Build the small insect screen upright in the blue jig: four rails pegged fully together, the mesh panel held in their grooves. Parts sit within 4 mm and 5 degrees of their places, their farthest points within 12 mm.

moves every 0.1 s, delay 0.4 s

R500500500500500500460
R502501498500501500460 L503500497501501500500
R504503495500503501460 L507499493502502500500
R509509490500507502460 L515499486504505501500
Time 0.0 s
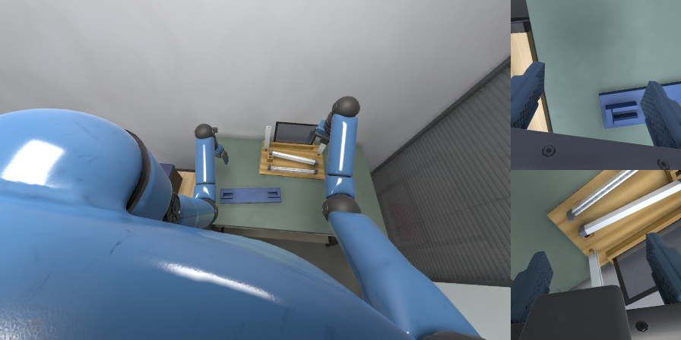C560 R569653367497599511414492551094e561624286 L449693376503599510595500469094e453649292 E526560

R515514485500511502463 L525499478507508501500
R520518480499515503500 L532499472510510501500
R523519478499517504500 L535498469512512500500
R523520477500518504500 L537499468512513499500
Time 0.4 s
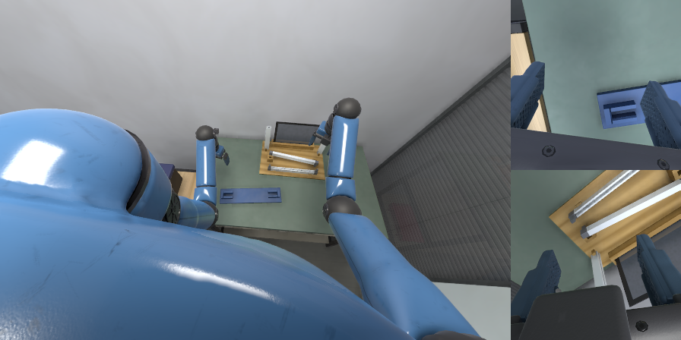C560 R571655364496599511417491555063e562626284 L452693373503599513594502465094e455650287 E526560

R522520478500518503500 L537499468512514499500
R521519479499518504500 L534499470510512499500
R520518479499518504500 L529500475508509499500
R519518480499518504500 L521501482505506498500
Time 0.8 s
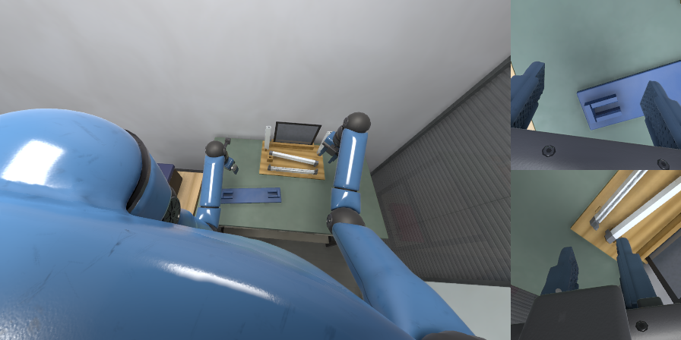C560 R579662357494599511431488571040e565631278 L465692362505596527587508452094e455653272 E526560

R519517480500518504500 L514500488503503498500
R518515480500518504500 L507500494
R518515481499518504500 L502500498500501500500
R517515481499518504500
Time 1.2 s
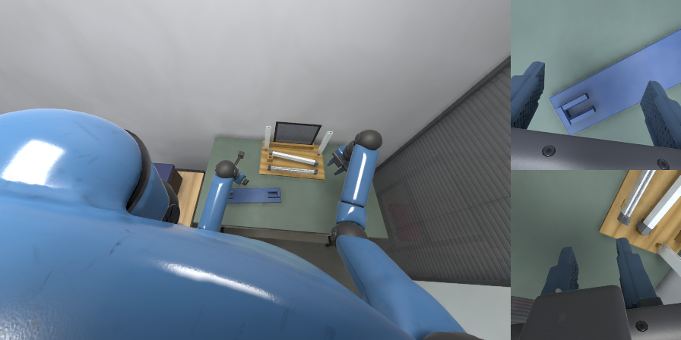C560 R589672347491599513458485589040e569638267 L480692349512591539578515440094e450651251 E526560

R516515480499518504500 L500500500
R516513481500518504500
R516513481500518504500
R516513480500518504500
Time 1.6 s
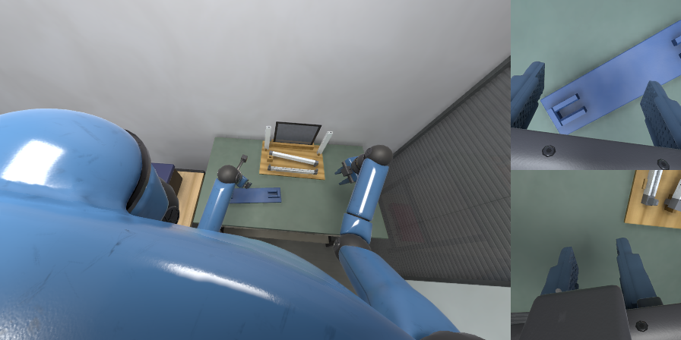C560 R596678339489598515481483597040e570641261 L482692348513591540577516439094e449651249 E526560

R516513480499517504500
R516513480499517504500
R517513480500518504500
R517513479500518504500
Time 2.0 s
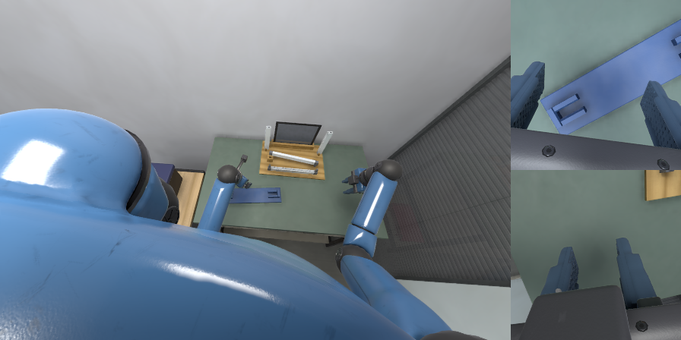C560 R604685329487597518513483598040e571645252 L482692348513591540578516439094e449651249 E526560

R517513479500518504500
R517513479500518505500
R519513478500518505500
R520514477500518504500
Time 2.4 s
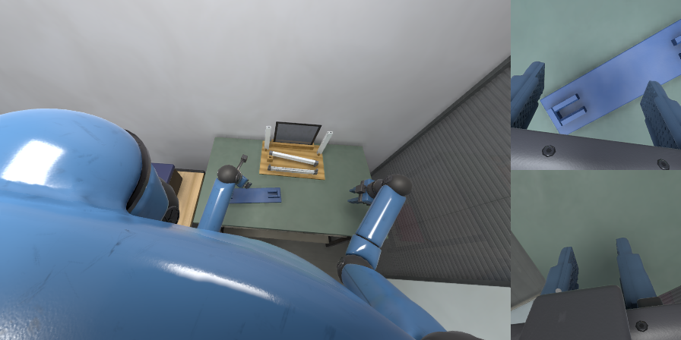C560 R611691320486597521540486591040e571647245 L482692348513591540578516439094e449651249 E526560

R521514476500518504500
R523514475500518505500
R524515473500518505500
R525515473500517504500
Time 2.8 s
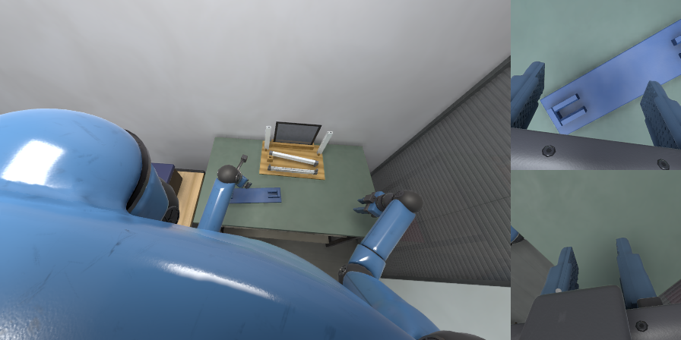C560 R620697311486596526564489576040e572649240 L482692348513591540578516439094e449651249 E526560

R527515473500517504500
R526513475500516504500
R522511478500513504500
R516508484500509502500
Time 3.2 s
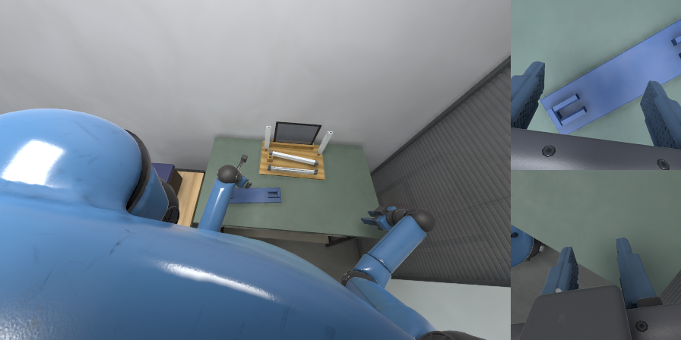C560 R629702300486595529581494558040e573649236 L482692348513591540578516439094e449651249 E526560

R510505490500506501500
R505502495
R502500498500501500500
hold
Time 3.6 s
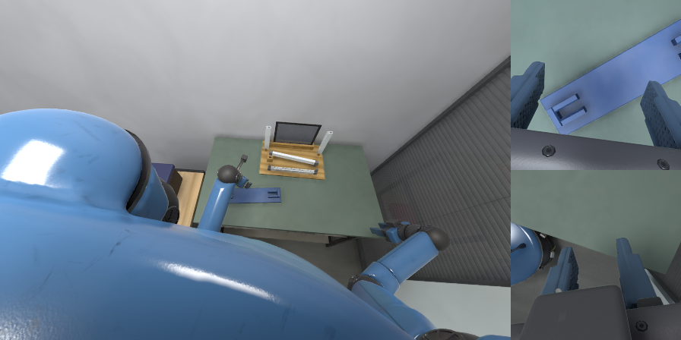C560 R640708290487593533593500538040e577648233 L482692348513591540578516439094e449651249 E526560

hold
hold
B500499502
B500497509
B499494518
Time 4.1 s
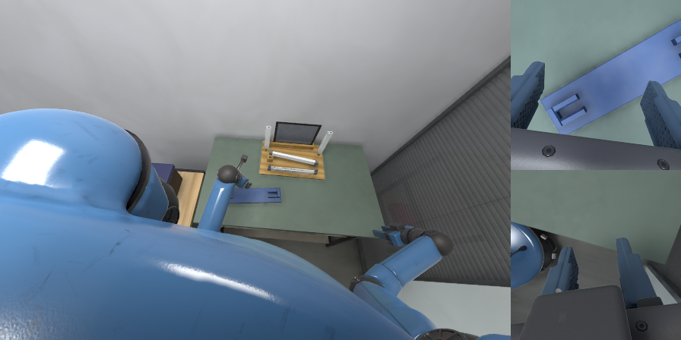C560 R641709288487593533594500535040e577648233 L482692348513591540578516439094e449651249 E526560

R500500500 B498492527
B498489535
B498486543
B498483551
B498482558
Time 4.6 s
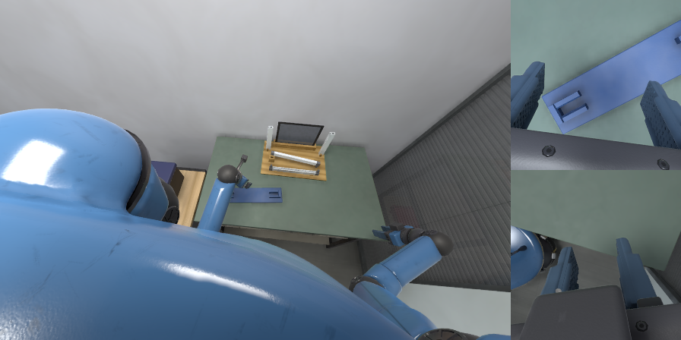C560 R641709288487593533594500535040e578648233 L482692347513591540578515439094e450651248 E526560

B498480563
B497478568
B497477573
B498476577
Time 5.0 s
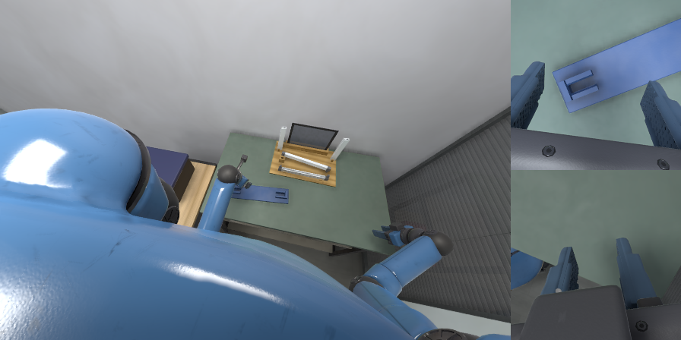C560 R641709288487593533594500535040e577648233 L482692348513591540578515439094e450651249 E526560

B498475579
B497475580
B497475581
B497474581
